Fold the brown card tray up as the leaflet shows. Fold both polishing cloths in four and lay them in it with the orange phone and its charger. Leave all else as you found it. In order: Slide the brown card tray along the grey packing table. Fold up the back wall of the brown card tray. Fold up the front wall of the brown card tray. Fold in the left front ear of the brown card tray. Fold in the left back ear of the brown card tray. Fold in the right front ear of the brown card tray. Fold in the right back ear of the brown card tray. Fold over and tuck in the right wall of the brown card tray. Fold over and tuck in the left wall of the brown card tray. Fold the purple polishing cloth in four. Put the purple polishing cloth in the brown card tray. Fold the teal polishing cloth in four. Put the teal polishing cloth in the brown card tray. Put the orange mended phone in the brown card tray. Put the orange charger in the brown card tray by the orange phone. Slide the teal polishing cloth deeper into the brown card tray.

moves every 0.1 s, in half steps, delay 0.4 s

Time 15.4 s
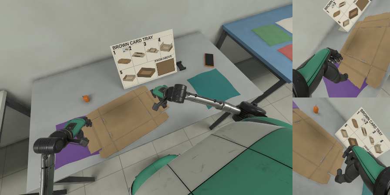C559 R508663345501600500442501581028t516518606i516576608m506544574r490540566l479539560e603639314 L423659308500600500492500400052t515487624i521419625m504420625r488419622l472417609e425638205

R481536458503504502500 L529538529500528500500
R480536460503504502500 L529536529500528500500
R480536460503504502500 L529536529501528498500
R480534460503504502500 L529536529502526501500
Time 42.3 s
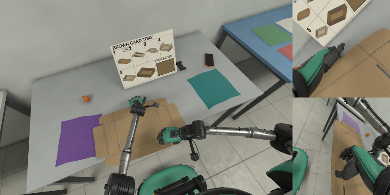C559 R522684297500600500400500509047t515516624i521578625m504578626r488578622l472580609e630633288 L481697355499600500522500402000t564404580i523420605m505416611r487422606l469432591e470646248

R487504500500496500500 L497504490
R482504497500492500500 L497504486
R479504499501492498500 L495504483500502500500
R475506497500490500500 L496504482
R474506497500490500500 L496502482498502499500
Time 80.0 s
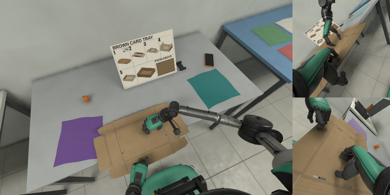C559 R502693316499600500404499473048t514515624i521578625m504577625r488578622l472580609e603635299 L490700270508595531477532408027t516483606i516424607m506456575r490460566l479461560e447630162

Rt499504500 L497500509512500496500
L493502512519500494500
Rm500501501 L493502514516500497500
L493502519
L492500521
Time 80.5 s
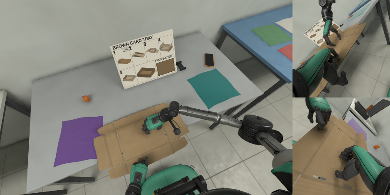C559 R502693316499600500404499473047t514516624i521578625m504577625r488578622l472580609e604635299 L490700270508594533477534409027t516483606i516424608m506456575r490460566l479461560e449631161

L494500521
Rt499504500 L494500521
Rm500502501 L492502521
Ri500497501 L492500521
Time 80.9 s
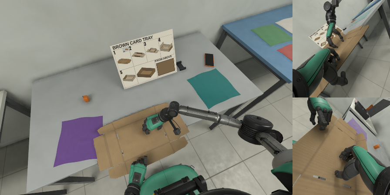C559 R502693316499600500404499473047t514516624i521578625m504577625r488578622l472580609e603635299 L488700273510591541478542412027t516483606i516424608m506456575r490460566l479461560e451633161

Rt500505501 L493500519
Rt500505500 L497494514
L500488506
L502484505
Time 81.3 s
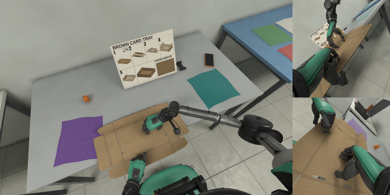C559 R502693316499600500404499473047t514516624i521578625m504577625r488578622l472580609e604635299 L487700277510591541478542412027t516483606i516424608m506456575r490460566l479461560e449634164

Ri499497499m500501500 L500486504
Rt500504500 L500484506498500499500
L498480506496500500500
Rt501504500 L498478506493500502500
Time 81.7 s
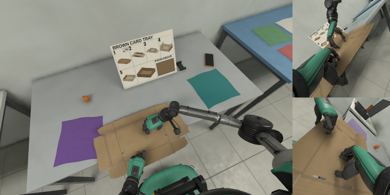C559 R502693316499600500404499473047t514516625i521578626m504578626r488578622l472580609e604635299 L487698279510591541478542412028t516483607i516424608m506456575r490460566l479461560e448634165

L499478508t499498499
L498478510496500500500
L497478514493500502500t499497498
L496476516
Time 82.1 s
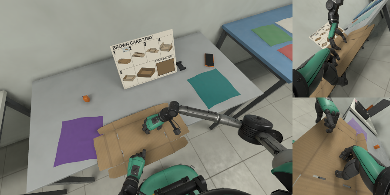C559 R502693316499600500404499472047t514516625i521578625m504578625r488578622l472580609e603635299 L487695279510591540478541412029t517484607i516424608m506456575r490460566l479461560e445633166

L494478515493500502500t499496497
L496480518493500502500
L495482519491500501500t498496497
Rt502504499 L495484519491502501500
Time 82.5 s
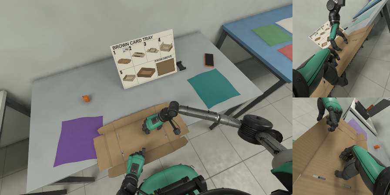C559 R502693316499600500404499472047t514516625i521578625m504578625r488578622l472580609e603635299 L486692281509593537477538410029t517484608i516424608m506456575r490460566l479461560e442631169

L495486519491502501500
Ri500497500 L494488523492500504500t499497497
L494490523492500504500
L494490523491500501500e479498535
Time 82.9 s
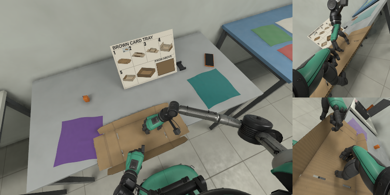C559 R502693316499600500404499472047t514516625i521578625m504578625r488578622l472580609e603635299 L485689283508594533477534409028t516483607i516424608m506456575r490460566l479461560e437630174

Rt502505500e500500500 L494492521491500501500
L494494517t499499498
hold
Rt502505501
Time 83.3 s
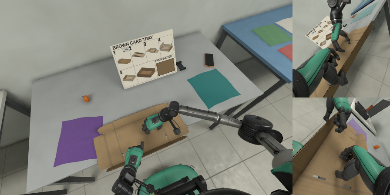C559 R502693316499600500404499472048t515515624i521578625m504578625r488578622l472580609e604635299 L484687286507596528476529407026t516481606i516424608m506456575r490460566l479461560e434630179

Lt498500499
L498498506
R506528496 L498498512
L498500516497502501500t498500499
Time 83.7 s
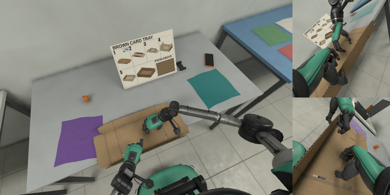C559 R502693317499600500404499473047t515516624i521578625m504578625r488578622l472580609e604634300 L484686288506597525477526406026t517481606i516424608m506456575r490460566l479461560e433630182

R506530496 L499500519
R506532496t502504500m501501501 L499500521497502501500
R506534496 L499500519498502499500
R508536496 L499500521498502499500
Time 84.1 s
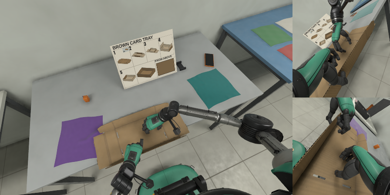C559 R502693317499600501404500473047t515516625i521578625m504578625r488578622l472580609e603634300 L484686289506597525477526406027t516482606i516424608m506456575r490460566l479461560e433630183

R508536496i501497501 L496502522497502501500
L494504523495502502500
L494506523
Rt502505499 L492506523496500500500
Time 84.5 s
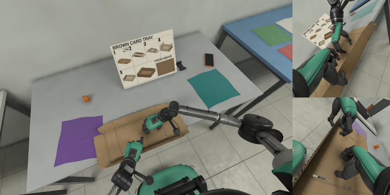C559 R502693317499600501404500473047t515516625i521577625m504577625r488578622l472580609e603634300 L484686291506597524475524406028t516483606i516424608m506456575r490460566l479461560e433631186

Rm499502500 L492508521494500500500
L492508521493500502500
Ri501498500 L493508519495500502500
L491510518495500502500
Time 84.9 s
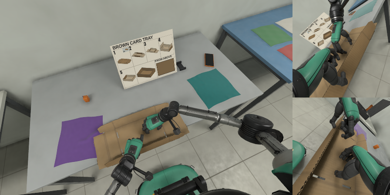C559 R502693317499600501404499473047t515515625i521577626m505578626r488578622l472580609e603635300 L483686294506598521474522406028t516483606i516424608m506456575r490460566l479461560e432633189

L491510518
Rt501506500i501498500 L491510518t498498498
L492512516
Rm500499500 L493512514
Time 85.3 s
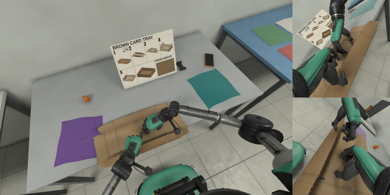C559 R502693317498600500404498473048t515515624i521577626m504579625r488578622l472580609e603635300 L483687297505598517474518405028t516483606i516424608m506456575r490460566l479461560e433634193

Ri501499499
Ri501499500 Lt498500499
hold
Rt502506501
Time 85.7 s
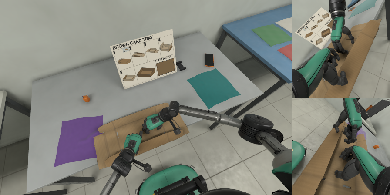C559 R502693317498600500404498473048t515515624i521577625m504579625r488578622l472580609e603635300 L482688299504599516474517405026t516481606i516424608m506456575r490460566l479461560e433635195

Lt498500499
Rt502507501m500498501 L495508509
L494510511t498501500
Ri500499500 L491512512
L491514512
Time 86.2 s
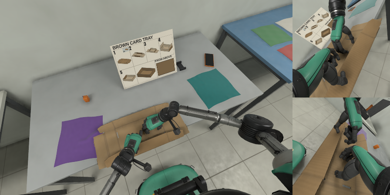C559 R502693317499600501404499473048t515516624i521577625m504579625r488578622l472580609e603634300 L482688299504599517474517405027t516482606i516424608m506456575r490460566l479461560e433635195

hold
Rt502506499m501497500
Ri500500501 L493514508
Lt497499499
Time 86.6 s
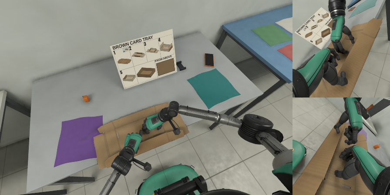C559 R502693317499600501404500473047t515516625i521577625m503579625r488578622l472580609e603634300 L481688300505599517474517405028t517483606i516424608m506456575r490460566l479461560e434636195

Rm501497500 L493512506
L496506500
Rm500501500 L496500494
L498496489t497499499
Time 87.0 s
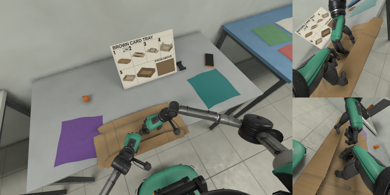C559 R502693316499600501404499473047t515516624i521577625m504578625r488578622l472580609e603635300 L481689300504599516474517405028t517483607i516424608m506456575r490460566l479461560e434636196

L497492484
Rt503505500i500501500 L499490478500502500500
L501490475500504500500
L502492471498506499500t499500500
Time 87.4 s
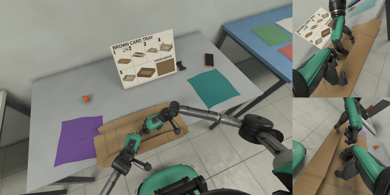C559 R502693317499600500404499473046t515516624i521577626m505576625r488578622l472580609e603635300 L482688299504599516474517405027t516482606i516424608m506456575r490460566l479461560e433635194

L503492469t500501500
Rm499501500 L503490469498504499500
L501488468498506499500
R506530496 L491482467497512501500t501500500
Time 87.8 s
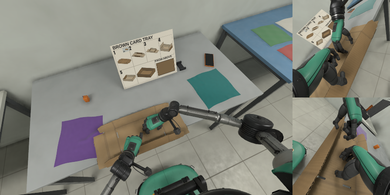C559 R502693317499600500404499472046t515516624i521578625m504577625r488578622l472580609e603634300 L483685294505598517472518405027t514482606i516424608m506456575r490460566l479461560e431631190

R506526496 L483478466496516500500
R505520498 L477476464496516500500t501500500
R505516498 L473478462496516500500
Ri500499500 L464484465495518502500
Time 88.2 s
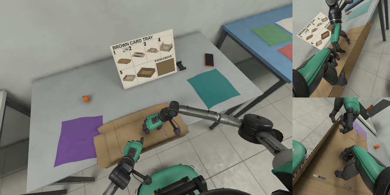C559 R502693317499600500404499472047t515516624i521578625m504577625r488578622l472580609e603634300 L483682287505599516469517407027t515482606i516424608m506456575r490460566l479461560e427623186

Rt503503500 L454494470495516502500
R503516497i501499500 L446498474496514500500
Rt503502500 L446500474496514500500
Ri501498500m501500500 L451498477497514501500
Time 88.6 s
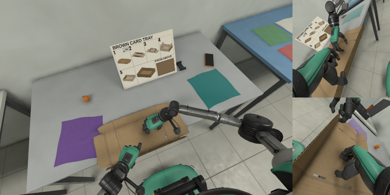C559 R503693317499600500404499472046t515518624i521579625m504578625r488578622l472580609e604634300 L478677279506599513458514410027t516482606i516424608m506456575r490460566l479461560e420603186

Rt503501500 L456500480497512501500
Rm501500501 L458500480497510501500e503446510
L458500482497510501500e506470496
Rm500500501 L458498482498512499500e508490479
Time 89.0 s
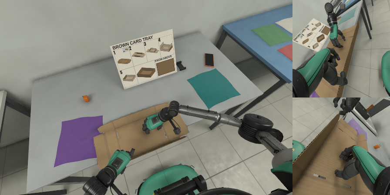C559 R503693317499600500404499472046t515518624i521579625m504578625r488578622l472580609e604634300 L468677274506599510448511415027t516482606i516424608m506456575r490460566l479461560e418585187

Rt503501501 L456498480498514499500e508498473
Rt503500501 L455496477497516501500e509500471
L466498483e506498483
Ri499499500 L484500492498504499500e502498494
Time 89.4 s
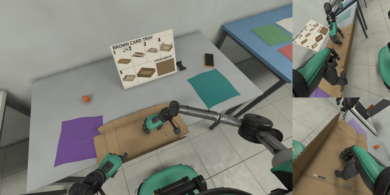C559 R502693317499600500404499472046t515517624i521578625m504578625r488578622l472580609e604635300 L458676269505600508441510419027t516482606i516424608m506456575r490460566l479461560e419577187

Ri499500500
Rt503499500
Ri500501500
hold
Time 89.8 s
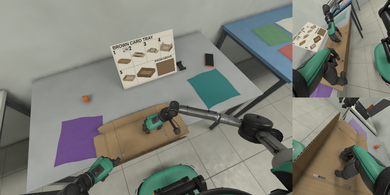C559 R502693317500600501404500472045t515517625i522577625m504578625r488578622l472580609e604635300 L451676266505600507436509424027t516482606i516424608m506456575r490460566l479461560e420577183

Rt502498500
L502500501
Ri500502501
Rm499501501
Rt502498500
hold
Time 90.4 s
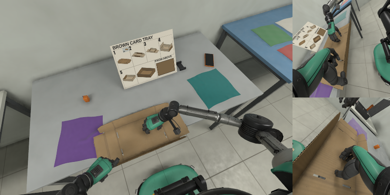C559 R502693317499600501404499472045t515517624i521577625m504577625r488578622l472580609e604634300 L451676266506600507436509424027t516482606i516424608m506456575r490460566l479461560e420577183

Rt502498500i500503500m500501500 Lt501500501i500499501
Rt502498500 Lt502503506i499495508
Ri501503500 Lt502512514i498484515
Ri501503500m500501500 Lt500522516i499476514
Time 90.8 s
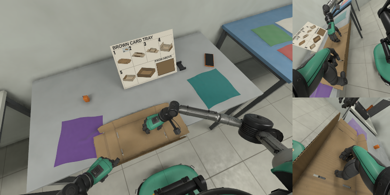C559 R502693316499600500404499472046t516516624i520576626m504577626r488578622l472580609e604634300 L452676266506600507436509424027t516482606i516424608m506456575r490460566l479461560e420577183

Ri501504500 Lt497524510i500481508
Rt501498501 Lt499517503i501491502
Rt501497501 Lt499508500i501495500
Rm500501501 Lt499504499
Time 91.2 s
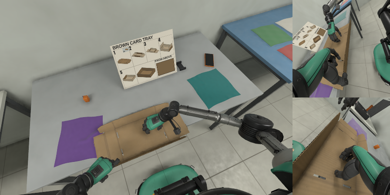C559 R502693317499600500404499472046t516516624i521577625m504578625r488578622l472580609e604634300 L452676266506600507436509424047t518494620i514407623m506456575r490460566l479461560e420577183

hold
Rt501497500i501502501 Lt500496501i500501500
Rt500497500 Lt500490501i499505501
Ri500502501 L500500500i499505501
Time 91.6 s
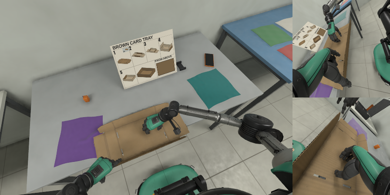C559 R502693316500600500404500472047t516517624i521578625m504578625r488578622l472580609e604634300 L452676266506600507436509424071t515511623i515395624m506456575r490460566l479461560e420577183

Rm501501501 L500500500499500502500t500493501i500503500
L500500500497498501500t500494500i500499499
L500500500497498501500t500494500
Ri500502500 Lt500496500i500496498
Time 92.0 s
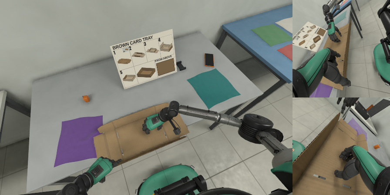C559 R502693316499600500404499472047t516516624i521578626m504578625r488578622l472580609e604634300 L452676266506600507436509424058t515503624i515404626m506456575r490460566l479461560e420577183

Rm500502500 L498502499499498502500t500495500i500496498
L498502499497498501500t500495500i500495498
L500500500497498501500i500491498
Rt500497501 L500500500497498501500t500496500
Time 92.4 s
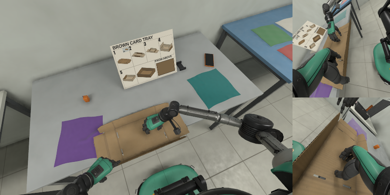C559 R502693316499600500404499472047t515516624i521578626m504577625r488578622l472580609e604634300 L452676266505600505437507423050t515497624i515407627m506456575r490460566l479461560e420576184

L500500500497498501500t500496500
L500502500497498501500t500496500
L500500500499496502500t500496500
L500500500499496502500t500496500
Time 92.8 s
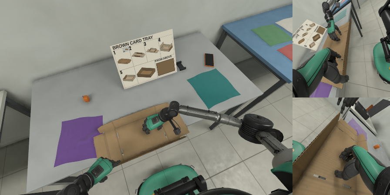C559 R502693316499600500404499472047t515516624i521578625m504578625r488578622l472580609e604634300 L451676265503600504438505422048t515492624i515401626m506456575r490460566l479461560e420575184

L500500500497498501500
Rt500496500m500500501 L500502500497498501500t500498500
Ri500501500 L500502500497498501500t500498500
Rm499500501 L500502500497498501500t500498500
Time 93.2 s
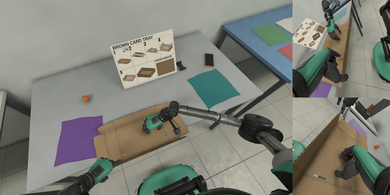C559 R502693316500600500404500472047t515516625i521578625m504578625r488578622l472580609e604634300 L451676265502600503440504420045t515487624i515399625m506456575r490460566l479461560e420574185

L500500500497498501500
L500500500499498502500t500498500
Rt500497500 L500500500499498502500
Ri501501500 L499500502499498502500
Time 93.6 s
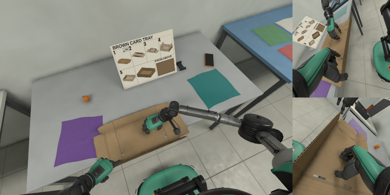C559 R502693316499600500404499472047t515516624i521578625m504578625r488578622l472580609e604634300 L451676265502600502441502420042t515485624i515399625m506456575r490460566l479461560e420573186

L500500500497498501500t500498499i500505501m500500499r500500499l500500499
Lt500503500i500499500l500500499
Ri500501501 L500508500t500499500i500502500l501500500
Rm500502501 L499520502i500499499
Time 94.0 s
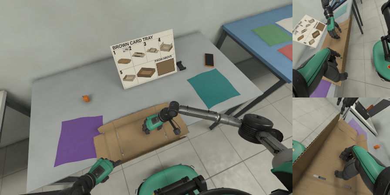C559 R502693316499600500404499472048t515515624i521578625m504577625r488578622l472580609e604634300 L451676264500600501442501419041t515483624i515399625m506456575r490460566l479461560e420572187

L499532502t500498500i500500499l500500501
L499538502e491528512
Rt500498500 L499538502t500499500i500496498e492528510
Rm501502500 L500534500i500494498e494528504
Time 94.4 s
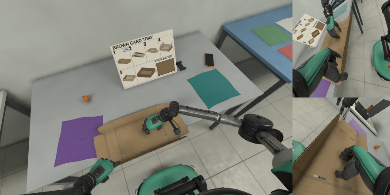C559 R502693316499600500404499472048t515515624i521578626m504577625r488578622l472580609e604634300 L451678264500600500442500419037t515483624i515405627m506456574r490460566l479461559e419573187

Rt500499501i500500499 L497520501t500499500i500492498e497520501
L500510500t500498500i500492498e498506499
L500502500e500502500
R504516500 L499500502500498500500
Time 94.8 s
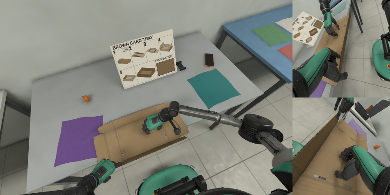C559 R502693316499600500404499472048t515515624i521578626m504578626r488578622l472580609e604635300 L451685264500600500442500419035t515482624i515406627m506456574r490460566l478461560e418579189

Rt501499500 Lt500499500
Rm500500501 Lt500499500
hold
hold
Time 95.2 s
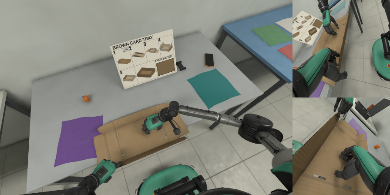C559 R502693316500600500404500472048t515516625i521578625m504579625r488578622l472580609e604634300 L451687264500600500442500418038t515480624i515399625m506456574r490460566l478461560e418580189

Ri500500501m499500501
hold
Rm499499501 L493500512t501489498i500515503m500500499r500500499l501500499
Rt501500500 L482500532t502473492i501534503m500500497r500500497l501500497
L476498547t500501500i500502499m500500501r500500501l501500500
L480496554500502500500t499506502i500491497l500500501
Rt501501500 L490492556t499515504i500485497
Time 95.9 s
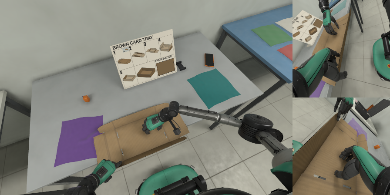C559 R502693316499600500404499472048t515515625i521578626m504578625r488578622l472580609e604635300 L451687265500600500443500418033t515477624i515401626m506456574r490460566l479461560e418581189

L500492558499500502500t499507501i500499499
L511492555i500504500
Ri500500499 L520494554i499505500
Rm500499500 L531494548t500501500i500505500
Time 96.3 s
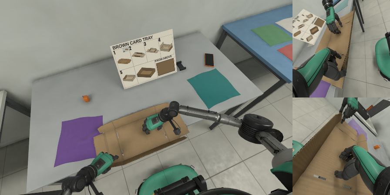C559 R502693316499600500404499472048t515515624i521577626m504578626r488578622l472580609e604635300 L447686276500600500442500419030t516476624i515406625m506456574r490460566l479461560e418595186

Rt502502500 L540496542t500502500i500505500
L547498534t500502500i500505500
Ri500500501 L550498525t500502500i500505500
Rm500499500 L554500516t500501500i500505500
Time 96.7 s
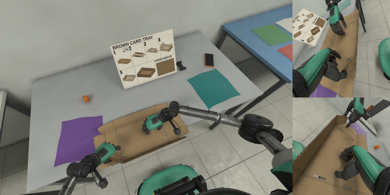C559 R502693316499600500404499472048t515515624i521577625m504578625r488578622l472580609e604635300 L451684285500600500442500418031t515480624i515412625m506456575r490460566l479461560e422613188

L556502504t501501500i500505500
Rt502503500 L542502501t501501500i500505500
L522502499i500505500
L506502500t504500500i500505500
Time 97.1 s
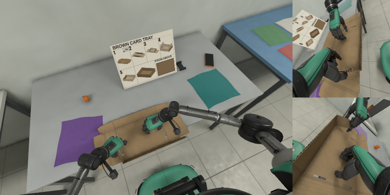C559 R502693316499600500404499472048t515515624i521577625m504578625r488578622l472580609e604635300 L461684290500600500442499418031t514483624i515418625m506456575r490460566l479461560e425622192

Li500505500
Li500505500
Li500505500
Li500505500
